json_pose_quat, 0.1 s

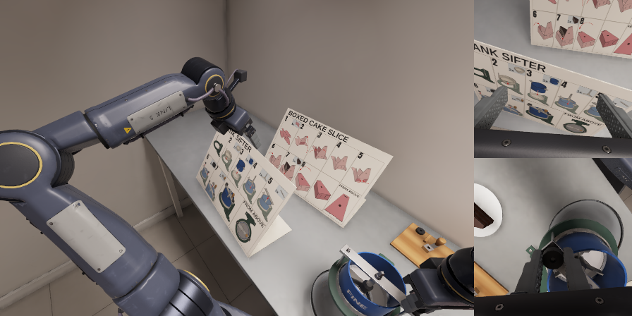R 341 -170 228, 0 0 -100, -56 83 0, 25. L 460 328 358, 49 -9 -87, -17 -98 0, 110. Base. Head 35 42. Camera 41 48 722, 61 43 -67, 57 -82 0
{"right": {"position": [0.341, -0.170, 0.228], "rotation": [0.000, -0.293, 0.956, 0.002], "gripper": 0.025}, "left": {"position": [0.460, 0.328, 0.358], "rotation": [0.022, 0.962, -0.085, 0.258], "gripper": 0.110}, "base": [0.000, 0.000, 0.000], "head": [0.612, 0.732]}

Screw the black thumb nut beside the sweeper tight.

{"right": {"position": [0.341, -0.170, 0.227], "rotation": [0.000, -0.200, 0.980, 0.002], "gripper": 0.000}}
